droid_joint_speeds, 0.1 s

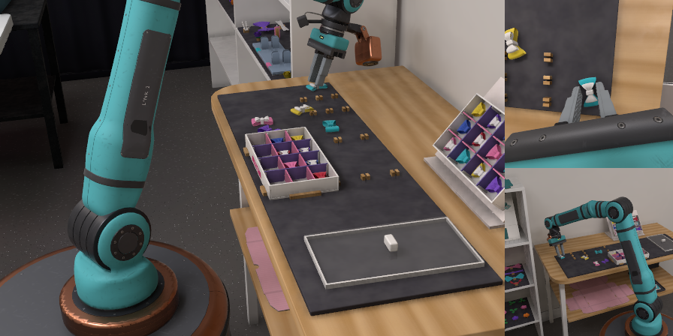R joints -54 17 98 5 86 13, 428 543 34, -28 -24 -93, -63 77 0, 25. Camera 676 -1183 658, -22 87 -45, 97 22 -5

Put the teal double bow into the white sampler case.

[0.00, 0.01, 0.00, 0.00, 0.01, 0.00, 0.80]
